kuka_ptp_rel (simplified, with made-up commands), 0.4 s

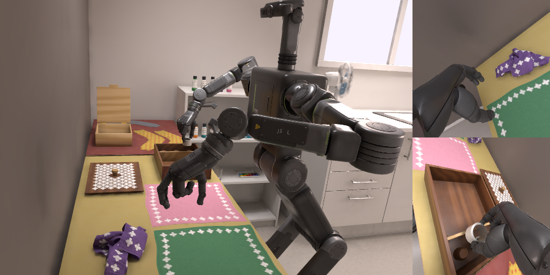R joints 65 112 -96 120 120 -33 -61, 244 -426 116, 1 0 -100, 73 69 0, 24, tips 15 20 124, 15 74 125, 7 45 63, -10 43 56, -22 41 51. L joints 39 84 -38 117 65 -61 36, 429 395 213, 0 0 -100, -100 0 0, 67, tips 15 -6 125, 24 -87 126, 7 -88 126, -10 -40 66, -21 -39 59. Torso joints 343. Base. Camera 589 1107 587, -27 -92 -28, -96 25 7

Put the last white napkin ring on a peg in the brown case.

R: PTP_REL {A1 2.28, A2 1.51, A3 -3.30, A4 -4.24, A5 5.56, A6 -3.56, A7 -9.04}
R: GRIP(8.9)
L: PTP_REL {A1 0.01, A2 -0.09, A3 -0.02, A4 -0.10, A5 -0.01, A6 -0.01, A7 -0.07}
L: GRIP(67.3)
